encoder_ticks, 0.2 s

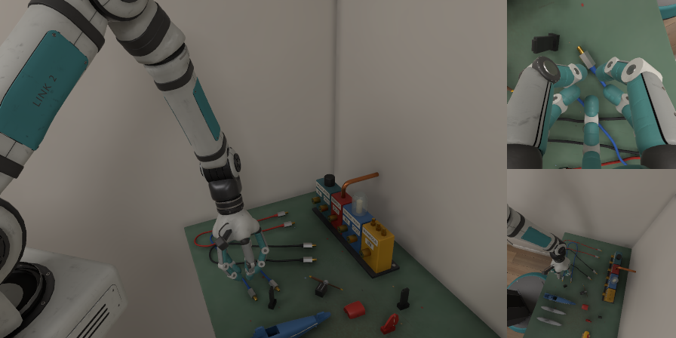R joints 14 44 115 154 -32 146, 452 -156 58, -20 -20 -96, 68 68 -28, 28, tips 0 -22 147, 21 -7 146, 13 18 146, -13 18 146, -20 -7 146. Torso joints 794. Base. Camera -115 -428 662, 81 33 -48, 32 -94 -9
2204,2554,3357,3795,1685,3704,28,0,-22,147,21,-7,146,13,18,146,-13,18,146,-20,-7,146,794,0,0,2048

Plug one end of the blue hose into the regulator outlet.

2253,2562,3389,3824,1780,3638,28,0,-22,147,21,-7,146,13,18,147,-13,18,147,-21,-7,146,794,0,0,2048
